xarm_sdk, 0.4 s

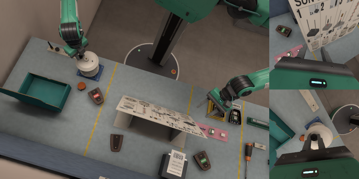R 562 -287 164, -1 1 -100, -99 16 1, 22. L 465 398 202, 54 -19 -82, -32 -95 1, 50. Base. Camera 849 134 1030, -32 -9 -94, -54 84 11
right.set_servo_cartesian([561.6, -287.4, 164.0, 179.5, 0.6, -99.0])
right.set_gripper_position(172)
left.set_servo_cartesian([465.0, 397.9, 202.4, 179.3, -34.6, -18.2])
left.set_gripper_position(390)
base.move(0.0, 0.0, 0.0)

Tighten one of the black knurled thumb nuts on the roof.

right.set_servo_cartesian([561.0, -288.3, 164.3, 179.8, 0.7, -76.0])
right.set_gripper_position(288)
left.set_servo_cartesian([465.0, 397.9, 202.3, 179.3, -34.7, -18.1])
base.move(-0.1, -0.1, 0.0)
